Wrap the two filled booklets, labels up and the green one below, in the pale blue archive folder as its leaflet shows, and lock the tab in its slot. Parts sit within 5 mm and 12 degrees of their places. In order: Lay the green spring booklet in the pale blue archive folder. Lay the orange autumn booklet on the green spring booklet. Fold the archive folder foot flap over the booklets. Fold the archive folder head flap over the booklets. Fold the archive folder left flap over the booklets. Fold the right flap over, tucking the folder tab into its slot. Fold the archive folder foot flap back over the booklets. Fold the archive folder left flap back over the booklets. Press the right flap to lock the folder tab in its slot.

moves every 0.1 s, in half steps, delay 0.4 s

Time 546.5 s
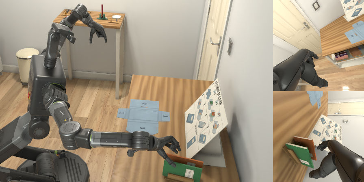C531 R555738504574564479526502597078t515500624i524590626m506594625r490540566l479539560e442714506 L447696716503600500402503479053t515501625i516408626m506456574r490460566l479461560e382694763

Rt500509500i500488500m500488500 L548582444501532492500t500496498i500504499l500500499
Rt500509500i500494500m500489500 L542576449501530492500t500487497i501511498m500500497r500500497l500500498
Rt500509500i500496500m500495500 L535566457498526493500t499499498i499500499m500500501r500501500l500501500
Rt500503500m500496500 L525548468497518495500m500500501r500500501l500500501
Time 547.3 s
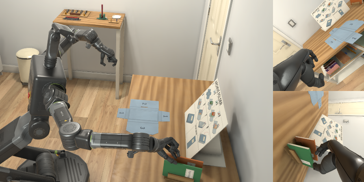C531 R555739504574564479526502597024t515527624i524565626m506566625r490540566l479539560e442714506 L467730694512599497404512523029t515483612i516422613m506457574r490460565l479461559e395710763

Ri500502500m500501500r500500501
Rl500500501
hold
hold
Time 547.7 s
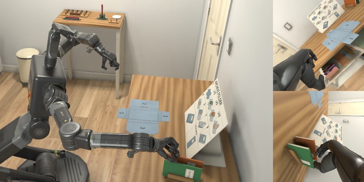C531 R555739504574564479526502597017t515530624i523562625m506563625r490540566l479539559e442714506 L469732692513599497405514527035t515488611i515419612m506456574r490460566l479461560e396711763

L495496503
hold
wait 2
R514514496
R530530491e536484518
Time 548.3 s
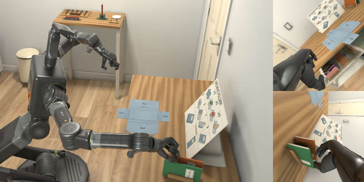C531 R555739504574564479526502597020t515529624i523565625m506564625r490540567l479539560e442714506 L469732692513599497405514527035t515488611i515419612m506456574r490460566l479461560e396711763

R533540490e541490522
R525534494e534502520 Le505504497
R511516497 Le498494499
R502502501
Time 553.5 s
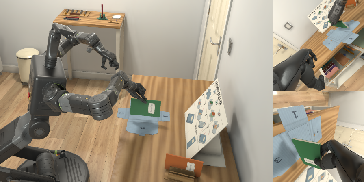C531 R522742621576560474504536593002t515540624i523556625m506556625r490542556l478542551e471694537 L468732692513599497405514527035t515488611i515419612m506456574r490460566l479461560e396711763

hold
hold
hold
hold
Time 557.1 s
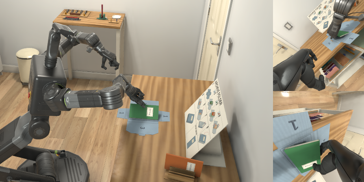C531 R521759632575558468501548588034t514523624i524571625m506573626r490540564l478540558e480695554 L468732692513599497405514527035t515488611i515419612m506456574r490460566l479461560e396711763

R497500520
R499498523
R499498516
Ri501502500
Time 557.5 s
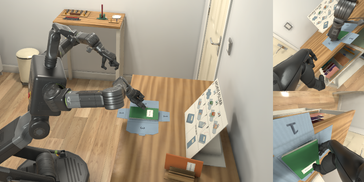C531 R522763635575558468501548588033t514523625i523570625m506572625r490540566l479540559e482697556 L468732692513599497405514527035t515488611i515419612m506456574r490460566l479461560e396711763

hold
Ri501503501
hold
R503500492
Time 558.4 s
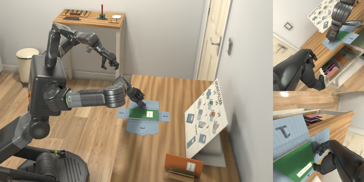C531 R522763638575558468501547588033t514523625i524571626m506571625r490540566l478539560e483697559 L468732693514599497405514527035t515488611i515419612m506456574r490460566l479461560e396711763

R499500489i501501500
hold
R499498496
R499492502i501500500
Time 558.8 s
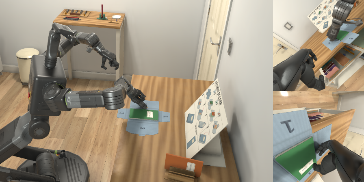C531 R524763635575558468501547588034t514523625i523572625m506571625r490540566l478539560e482697556 L468732692513599497405514527035t515488611i515419612m506456574r490460566l479461560e396711763

R499472504
R499440504e491466501
R498434499i500499500e486464497
R498456499
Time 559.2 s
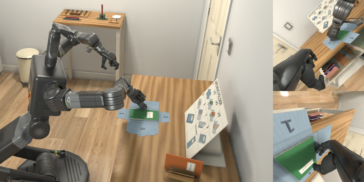C531 R524763634575558468501547588034t514523625i524573625m506571625r490540566l478539560e482697556 L468732692513599497405514527035t515488611i515419612m506456574r490460566l479461560e396711763

Ri499499500
hold
hold
R505494478503500499500t501503500i500498500m500497500 L515508488496500501500
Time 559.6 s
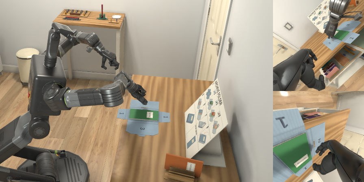C531 R524753635575558468501548588034t514523625i524572625m506571625r490540566l478539560e480692556 L468732692514599497405514527035t515488611i515419612m506456574r490460566l479461560e395710763

R511490455504502499500t501505500i500495500m500495500 L535518478493500502500
R523486423506504500500t500505500m500495500 L561534463488502504500
R528484404507504498500t500504500i500495500m500495500e462514411 L578544454485502506500
R531480392509504499500i500499500m500499500 L586552451483500507500
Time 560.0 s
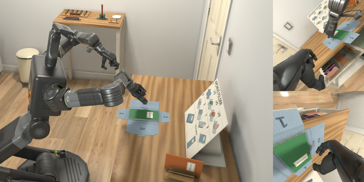C531 R524753635575558468501548588034t514523625i523572625m506571625r490540566l478539560e480692556 L468732692513599497405514527035t515488611i515419612m506456574r490460566l479461560e396711763

R530478390509504499500t501509498i500496499m500496498r500500498l501501498 L588552449484500505500
R530478392509504499500t500502499i500499499m500498499r500499500l501500500 L588550449482500504500e569532458
R531478394507504498500t501508498i500496499m500495499r500500498l500501499 L588550449482500504500
R531476392507506498500t500498501i500501501m500501501r500500501l500500501 L588550451482498504500
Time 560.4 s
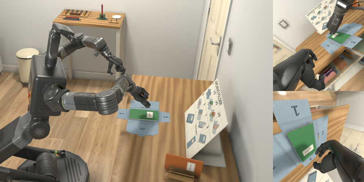C531 R529750617575558469503543590022t515528625i523566625m506565625r490540566l478539560e473695538 L483741684509599487404512526035t515488611i515419612m506456574r490460566l479461560e409716758

R531476394509506499500t500504499i500499500m500499500r500501499l500500499 L586552451482498504500
R531476394509506499500t499495501i500501501m500503501r500500501l500500501 L582546456484500503500
R531476394509506497500r500500501 L570538462487500502500
R531476394509506497500 L551528475489500501500
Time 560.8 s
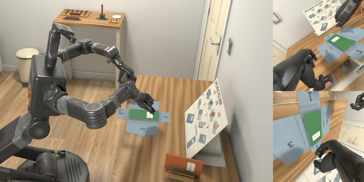C531 R534747599575559471506538592013t516534623i523563624m506562624r490540565l479539559e464700525 L498749674505597477404511525035t515488611i515419612m506456574r490460566l479461560e419720752

R529476394509506499500 L528516484
R528476396509506499500 L513504494496500499500
R531476394509506497500
R530478396511506497500
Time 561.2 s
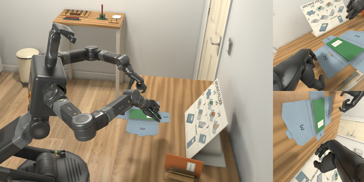C531 R541743578574560472510532594018t515531624i524564625m506564625r490540566l478539559e453707514 L513759665502594467403510524035t515488611i515419612m506456575r490460566l479461560e430728741

R531480394511506497500
R529482394511506497500
R529484394511506497500
R529486394513508498500 L497498501
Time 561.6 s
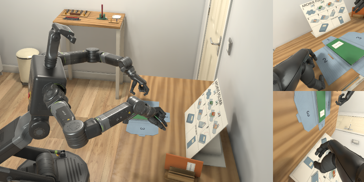C531 R547739557574561473514525596019t515530624i524564626m506564625r490540566l478539560e445713508 L516760664502594465404511524035t515488611i515419612m506456574r490460566l479461560e432730738

R529492394516510497500
R526500403518510496500
R519510418516510497500
R513512441513508498500
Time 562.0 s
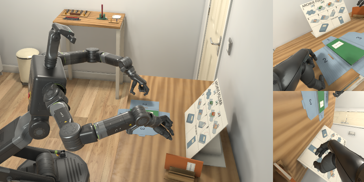C531 R553736536574563476517517597019t515530624i524564626m506564625r490540566l478539560e442715507 L516760664502594465404511524035t515488611i515419612m506456575r490460566l479461560e432730738

R506510464509506497500
R501506485
hold
R497496501500500500500
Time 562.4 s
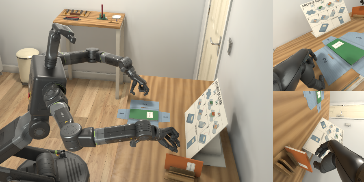C531 R558738517574564479524504597019t515530624i524564626m506564625r490540566l478539560e443716507 L516760664502594465404511524035t515488611i515419612m506456575r490460566l479461560e432730738

hold
hold
R517516499
R535534495
R540542494
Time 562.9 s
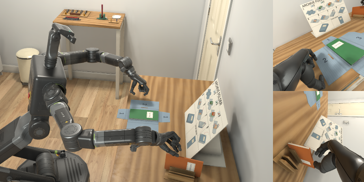C531 R558739514574564479526502597019t515530624i524564626m506564625r490540566l478539560e443716507 L516760664502594465404511524035t515488611i515419612m506456574r490460566l479461560e432730738

R527532494
R511516497
R501504498
hold
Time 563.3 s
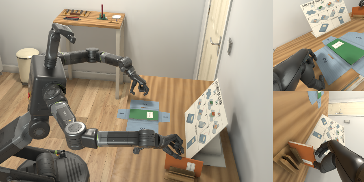C531 R563743514574564479526502597019t515530624i524564626m506564625r490540566l478539560e446715509 L516760664502594465403511524035t515488611i515419612m506456574r490460566l479461560e432730738

hold
hold
hold
R497496503
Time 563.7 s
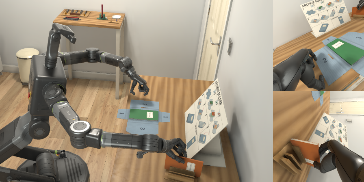C531 R566747513574564479526502597019t515530624i524564626m506564625r490540566l478539560e450715511 L516760664502594465404511524035t515488611i515419612m506456574r490460566l479461560e432730738

R496496505
hold
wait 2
Rt500504500i500495500m500495500
R497498501
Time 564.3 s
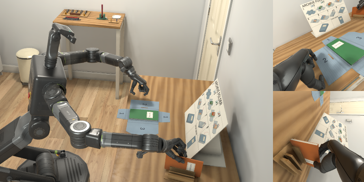C531 R566747513574564479526502597019t515530624i524564626m506564625r490540566l478539560e450715511 L516760664502594465404511524035t515488611i515419612m506456575r490460566l479461560e432730738

R499500502t500504500i500494500m500495500
R499500502t500504500i500494500m500495500
R499500502i500494500m500495500
R500500500t500503501i500494500m500495500
R500500500t500499500i500498499m500495500
R500500500t501504499i499497499m500499499
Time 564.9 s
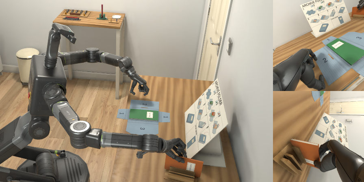C531 R566747513574564479526502597011t515534624i524559626m506560625r490540566l478539560e450715511 L516760664502594465404511524035t515488611i515419612m506456574r490460566l479461560e432730738

Rt502513495i499494497m500496497r500500498l501500498
R498494499t502521492i498491496m500494495r500500497
R497484501t503522492i498489496m500492496l501500497
R497470501i497489496r500500497
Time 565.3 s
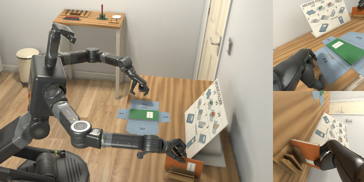C531 R566748513574564479526502597005t515534625i524554626m506554626r490540566l478539560e451715511 L516760664502594465404511524035t515488611i515419612m506456574r490460566l479461560e432730738

R497444503t502520492r500500497l500500498
R492424506m499491496r500500497l500500498
R475422525496498501500i497488495r500500497l500500498 L497498501
R452436549491496501500
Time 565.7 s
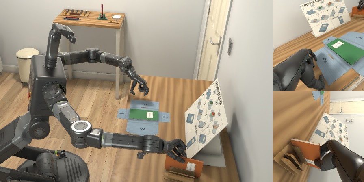C531 R566748513574564479526502597002t515537624i524554625m507554624r490540564l479539557e451715511 L516760664502594465403511524035t515488611i515419612m506456575r490460566l479461560e432730738

R437458574489494501500m498490495r500501497l500501498
R433478587489492503500
R438492599489492503500
R443496603487492502500r500501498l500501498
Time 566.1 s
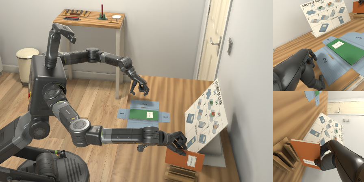C531 R564734516574564479525503597001t515538624i524554626m507554625r490540560l479539554e448713510 L516760664502594465404511524035t515488611i515419612m506456574r490460566l479461560e432730738

R450500608489492503500
R453502609489492503500
R456504612491494501500m500491495r499502499l500501499
R456506612491494501500
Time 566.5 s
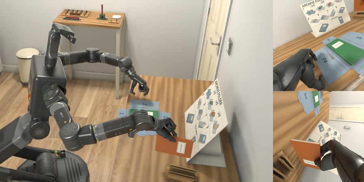C531 R553731530574563477521510597001t515537624i524554626m506554625r490541558l479540553e442716506 L516760664502594465404511524035t515488611i515419612m506456574r490460566l479461560e432730738

R459506611491494501500e527482515
R461506611491494501500e532474519 Le501496496
R461508611491494501500e538470525
R461510611491494501500e544472532
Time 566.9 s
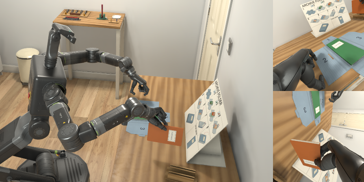C531 R545732551574562476516518597001t515537624i524554626m506554625r490542556l478542551e441716506 L516760664502594465404511524035t515488611i515419612m506456574r490460566l479461560e432730738

R460510613491494501500e551466538
R461508611493494502500
R461506611493494502500
R459510611493494502500
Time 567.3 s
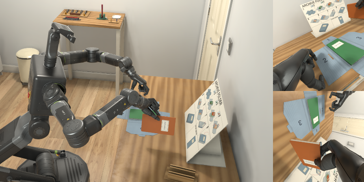C531 R538733573575561475513524596001t515537624i524554626m507554625r490543555l478542551e447712509 L516760664502594465404511524035t515488611i515419612m506456574r490460566l479461560e432729738

R459510611493494502500e561462569
R458510608494494500500e558458578
R462514595494496500500
R468522578494496500500
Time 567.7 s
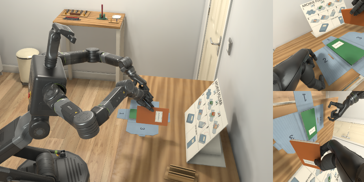C531 R531736594575561474509530595001t515537624i524554626m507554625r490543555l478542551e457705517 L516760664502594465404511524035t515488611i515419612m506456574r490460566l479461560e432730738

R480524546
R490524518
R495516503
hold
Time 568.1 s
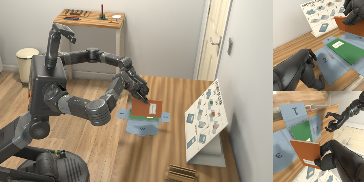C531 R524739615575560474505534594001t515537624i524554626m507554625r490543555l478542551e469698531 L516760664502594465403511524035t515488611i515419612m506456574r490460566l479461560e432730738

hold
hold
R499506497508498501500
R499516496516496503500
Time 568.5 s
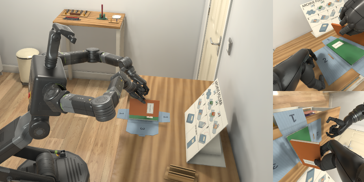C531 R521743621575560473504536593001t515537624i524554626m507554625r490543555l478542551e472698536 L516760664502594465404511524035t515488611i515419612m506456574r490460566l479461560e432730738

R499522496514498503500
R499516497
R497510501
hold
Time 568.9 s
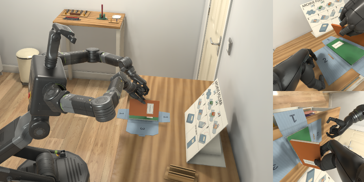C531 R521744621576560475504534594001t515537624i524554626m507554625r490543555l478542551e472698535 L516760664502594465404511524035t515488611i515419612m506456574r490460566l479461560e432730738

hold
Rt504520492
hold
R497498501
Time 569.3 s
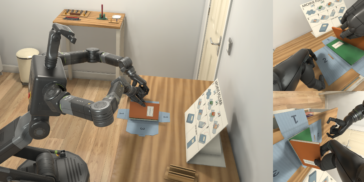C531 R522748620575563479503529596001t515537624i524554626m507554625r490543555l478542551e471702532 L516760664502594465404511524035t515488611i515419612m506456575r490460566l479461560e432730738

hold
R497498503497500501500t502510497i499494498m499495498
R498498506494500500500t499500500i500500501m500499500
R497500508491500501500t500499500i500501500m500501500
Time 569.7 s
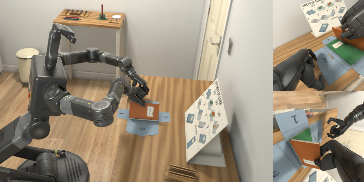C531 R522748620575563479503529596001t515537624i524554626m507554625r490543555l478542551e471702532 L516760664502594465404511524035t515488611i515419612m506456574r490460566l479461560e432730738

R499500510489500501500t500499499i499502499m500502499
R499502510487500500500t500499499i500503499m500502499
R498502512484500499500t500498500m500503500
R497502514485500499500t500492501i500510500m500509501r500498504l501498503
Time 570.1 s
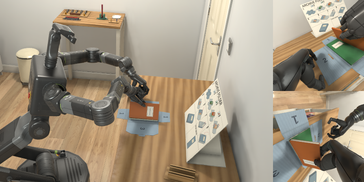C531 R522749621575562477502532595004t515535624i524555627m507555626r490543555l478542551e472701534 L516760664502594465404511524035t515488611i515419612m506456575r490460566l479461560e432730738

R497498514t500487501i500514500m500513501l500499503
R497504520t500490500m500511500r500498507l501498505
R499516529l500499502e515496530
R500528538r500500503l501498503
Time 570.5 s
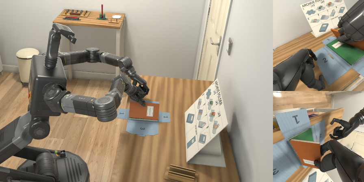C531 R522749623575560471502541591012t515533624i524559626m507560625r490543556l478542551e475699540 L516760664502594465404511524035t515488611i515419612m506456574r490460566l479461560e432730738

R499536534r500500502l501499503
R498536525r500500502l501499503
R499534515r500500502
R498526512r500500502l500500501
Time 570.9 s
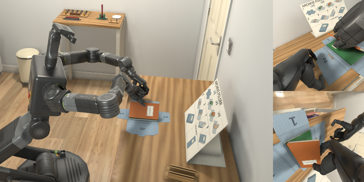C531 R522752628575560471502541591033t515523624i524571626m507571625r490541563l478539556e478698545 L516760664502594465404511524035t515488611i515419612m506456574r490460566l479461560e432729738

R499520510l500501501
R498512512i499500499
R497506514
R497500520
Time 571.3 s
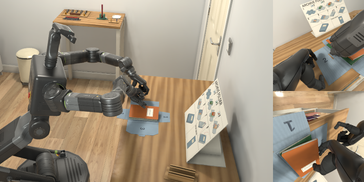C531 R522759632575560471502542591034t515523624i524571626m507571625r490541565l479538558e480700549 L516760664502594465404511524035t515488611i515419612m506456574r490460566l479461560e432730738

R500496525
R499498523
hold
Ri501500501
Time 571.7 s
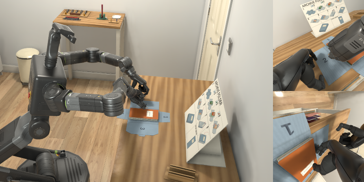C531 R522761634575560471502541591034t515523624i523571625m507571625r490541566l479539559e482702552 L516760664502594465404511524035t515488611i515419612m506456574r490460566l479461560e432730738

R498496499
hold
hold
hold
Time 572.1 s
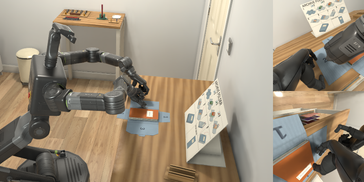C531 R522762638575560471502542591034t515522624i523571625m507571625r490541566l479539559e483702555 L516760664502594465404511524035t515488611i515419612m506456574r490460566l479461560e432730738

hold
R501498498
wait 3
R499500496 L502516482
R501502492 L505532466500498500500
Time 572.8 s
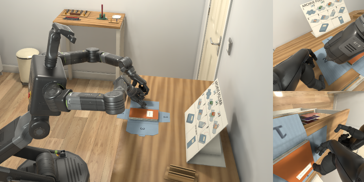C531 R523761637575560471502541591034t515522624i524571626m507571625r490541566l479539559e483702555 L516760664502594465404511524035t515488611i515419612m506456574r490460566l479461560e432730738

R502506488 L506540462
R504504487 L506532475
R504504489 L503524486500500500500
R502502488 L499518496
R499502489
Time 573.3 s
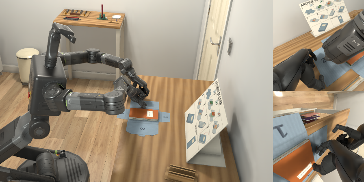C531 R523762636575560471502541591034t515522624i524571626m507571625r490541566l479539559e483703554 L517764660502594465403511523035t515488611i515419612m506456575r490460566l479461560e434732735

R499502489
R499502489 Lt499500501
R499502489i500499499
R499502489i500498499 Lt498501501
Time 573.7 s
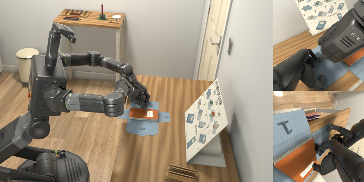C531 R524763634575560471502541591034t515522624i524571626m507571625r490541566l479539559e482704552 L518769657502594465403510523035t516488610i515419612m506456574r490460566l479461560e435734733

R500502494i500497499
R501496498i501495499 Lt497502501
R501486503i501495500e500484506 L498500499
R499456502 L498490499
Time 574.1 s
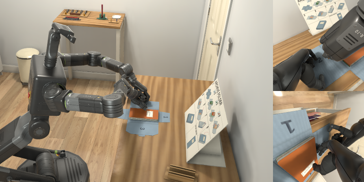C531 R524763633575560472502541591035t515522624i523574626m507571625r490541566l479539559e482704550 L518769657502594465403510523034t517487610i515419612m506456574r490460566l479461560e435734733

R497430503 L497478501t497502501
R497440503i500501500 L497476501
Lt501500500
hold
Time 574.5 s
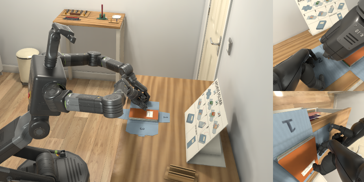C531 R524762633575560471502541591033t515522624i524571625m507571625r490541566l479539559e482703550 L518769657501594465403510523034t516487610i515419612m506456575r490460566l479461560e435734733

hold
hold
hold
Rt500499501i499502501
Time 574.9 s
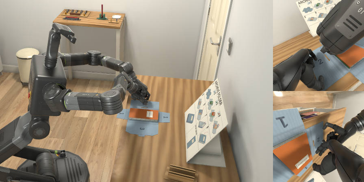C531 R524753633575560471502541591033t515522624i524571625m507571625r490541566l479539559e480698550 L518766657502594465403510523036t514489611i515419612m506456574r490460566l479461560e435733733

Rt500492502i498510502m499491494
Rt500480502i496522502m498480479 L497498501
Rt501471499i494526499m499474461
Rt500474497i494523496m501483458
Ri495513496
